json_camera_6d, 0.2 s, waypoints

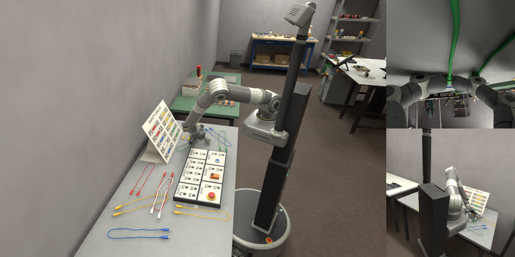R 90 71 1785, 43 31 85, -68 -50 53, 5, tips 0 -17 157, 30 121 160, 0 11 160, -30 119 162. Base. Camera 1844, 2 -86 -51
{"arm": {"position": [0.090, 0.071, 1.785], "rotation": [-0.592, 0.806, 0.002, -0.682, -0.503, 0.531], "gripper": 0.005, "thumb": [0.000, -0.017, 0.157], "index": [0.030, 0.121, 0.160], "middle": [0.000, 0.011, 0.160], "ring": [-0.030, 0.119, 0.162]}, "base": [0.000, 0.000, 0.000]}

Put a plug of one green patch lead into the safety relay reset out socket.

{"arm": {"position": [0.090, 0.053, 1.774], "rotation": [-0.603, 0.798, -0.008, -0.679, -0.508, 0.529], "gripper": 0.000, "thumb": [0.000, -0.011, 0.155], "index": [0.030, 0.120, 0.162], "middle": [0.000, 0.001, 0.155], "ring": [-0.030, 0.119, 0.162]}, "base": [0.000, 0.000, 0.000]}
